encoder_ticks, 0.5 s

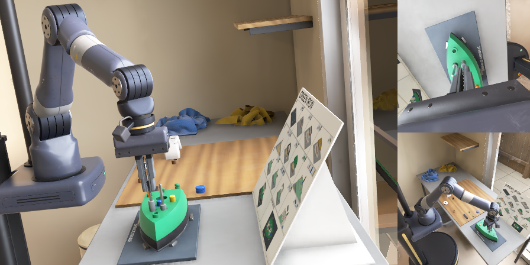R joints 52 48 60 0 71 38, 407 -442 927, 1 0 -100, -100 0 -1, 4. Torso joints 467. Base. Camera 591 -1496 1269, -6 97 -22, 99 3 -12
2640,2597,2736,2051,2857,2478,4,467,0,0,2048

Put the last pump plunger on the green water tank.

2640,2606,2744,2051,2839,2478,0,467,0,0,2048
